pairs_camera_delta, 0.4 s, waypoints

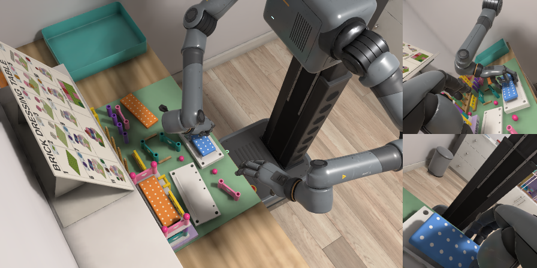R -13 -2 1564, -4 50 87, 85 -44 30, 52, tips 17 11 124, 27 79 125, 6 80 125, -13 42 57. L 173 134 1275, -33 28 90, 72 69 5, 96, tips 17 13 122, 29 -106 123, 6 -107 125, -18 -107 121. Base. Camera 1415, 6 -50 -86

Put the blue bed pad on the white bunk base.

R: position x=+0 y=+4 z=+9 rotation rx=+0.4 ry=+0.1 rz=+0.1 grip=-15 thumb thumb_x=+1 thumb_y=+14 thumb_z=-1 index index_x=-1 index_y=-8 index_z=-1 middle middle_x=+0 middle_y=-7 middle_z=-2 ring ring_x=+0 ring_y=-1 ring_z=+1 | L: position x=+0 y=+0 z=+0 rotation rx=+0.1 ry=-0.4 rz=-0.3 | base forward=+0 left=+0 turn_left=+0.0
